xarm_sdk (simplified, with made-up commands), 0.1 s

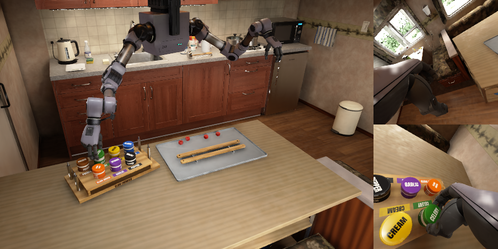R 467 -723 947, -12 11 -99, 70 -70 -16, 46, tips 14 16 124, 23 77 125, 5 77 125, -12 42 56, -28 40 51. L 539 459 1214, 0 0 -100, -100 -1 0, 66, tips 15 -6 125, 24 -88 125, 5 -87 126, -11 -40 66, -27 -38 59. Base. Camera 1541 -1065 1673, -68 56 -48, 63 78 1
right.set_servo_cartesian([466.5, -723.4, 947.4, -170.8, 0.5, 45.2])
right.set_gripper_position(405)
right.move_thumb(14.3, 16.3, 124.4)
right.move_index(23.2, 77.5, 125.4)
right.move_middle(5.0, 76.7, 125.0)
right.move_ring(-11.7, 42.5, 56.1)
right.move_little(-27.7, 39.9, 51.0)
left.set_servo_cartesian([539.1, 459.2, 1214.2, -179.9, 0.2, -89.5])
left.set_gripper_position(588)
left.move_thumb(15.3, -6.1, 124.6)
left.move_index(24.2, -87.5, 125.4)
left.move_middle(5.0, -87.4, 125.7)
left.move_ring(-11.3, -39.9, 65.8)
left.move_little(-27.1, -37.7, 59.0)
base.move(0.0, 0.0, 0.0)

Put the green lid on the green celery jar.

right.set_servo_cartesian([464.6, -721.9, 945.3, -175.5, 0.4, 45.1])
right.set_gripper_position(272)
right.move_thumb(17.5, 46.3, 117.2)
right.move_index(22.3, 61.0, 122.6)
right.move_middle(5.0, 62.3, 121.3)
right.move_ring(-11.6, 42.5, 56.0)
right.move_little(-27.5, 40.0, 50.9)
left.set_servo_cartesian([538.9, 459.2, 1214.1, -180.0, 0.3, -89.4])
left.move_thumb(15.3, -5.9, 124.4)
left.move_index(24.5, -88.1, 125.4)
left.move_middle(5.0, -87.5, 124.9)
left.move_ring(-11.6, -40.0, 65.0)
left.move_little(-27.1, -37.8, 59.1)
base.move(0.1, 0.0, 0.0)
